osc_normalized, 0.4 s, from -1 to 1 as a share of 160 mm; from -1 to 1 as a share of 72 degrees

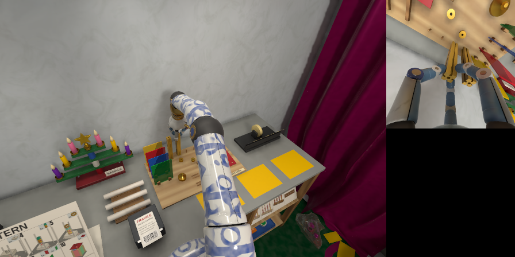R 727 -148 175, 20 0 -98, -1 100 0, 22, tips 0 -19 146, 17 9 146, -17 9 146. Base. Camera 16 113 858, 68 -34 -65, -45 -89 0

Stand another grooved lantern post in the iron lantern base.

[-0.314, 0.001, 0.444, 0.000, 0.000, 0.000, 0.89, 0.000, 0.000, 0.000, 0.000, 0.000, 0.000, 0.000, 0.000, 0.000, 0.000, 0.000, 0.000]
